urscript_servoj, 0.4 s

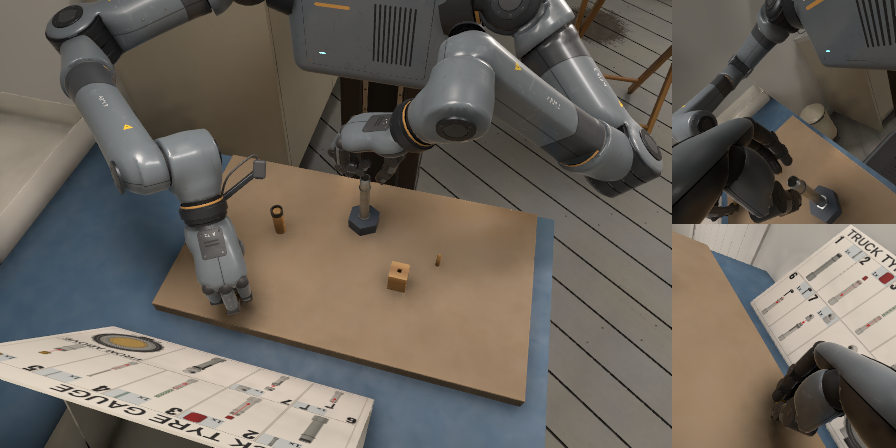R joints 53 64 -52 106 -115 57 -156, 550 -89 46, 1 1 -100, 86 51 2, 2, tips 17 36 123, 24 53 125, 6 56 125, -13 41 61. L joints 34 50 -14 140 104 -90 -20, 360 62 164, -3 -6 -100, 19 98 -7, 31, tips 17 -23 124, 26 -70 125, 6 -70 125, -13 -40 67. Torso joints 567. Camera 851 171 726, -55 -18 -81, -28 96 -3
servoj([0.9300, 1.1123, -0.9047, 1.8566, -1.9990, 0.9914, -2.7268]) # right
rq_move(250) # right
set_thumb([0.017, 0.036, 0.123]) # right
set_index([0.024, 0.053, 0.125]) # right
set_middle([0.006, 0.056, 0.125]) # right
set_ring([-0.013, 0.041, 0.061]) # right
servoj([0.5926, 0.8810, -0.2478, 2.4455, 1.8077, -1.5688, -0.3466]) # left
rq_move(174) # left
set_thumb([0.017, -0.023, 0.124]) # left
set_index([0.026, -0.070, 0.125]) # left
set_middle([0.006, -0.070, 0.125]) # left
set_ring([-0.013, -0.040, 0.067]) # left
set_torso([0.567])

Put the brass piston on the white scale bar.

servoj([1.0019, 1.1236, -0.8692, 2.0066, -1.9460, 1.0954, -2.6712]) # right
rq_move(255) # right
set_thumb([0.018, 0.043, 0.121]) # right
set_index([0.024, 0.049, 0.123]) # right
set_middle([0.006, 0.051, 0.123]) # right
set_ring([-0.013, 0.042, 0.058]) # right
servoj([0.5262, 0.9658, -0.1114, 2.4981, 1.7763, -1.5358, -0.1740]) # left
rq_move(137) # left
set_thumb([0.017, -0.016, 0.124]) # left
set_index([0.026, -0.077, 0.125]) # left
set_middle([0.006, -0.077, 0.125]) # left
set_ring([-0.013, -0.040, 0.066]) # left
